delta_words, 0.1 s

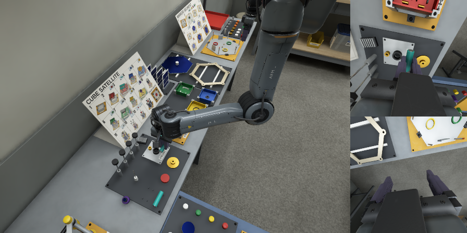R 447 647 1225, 0 100 0, 43 0 90, 94. L -47 790 501, -1 100 -1, 90 0 -43, 17. Base. Camera 862, 0 76 65, 100 0 0

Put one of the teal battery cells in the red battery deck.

R right 0 L right 12 up 6 away 47 tipaway 0 close 17
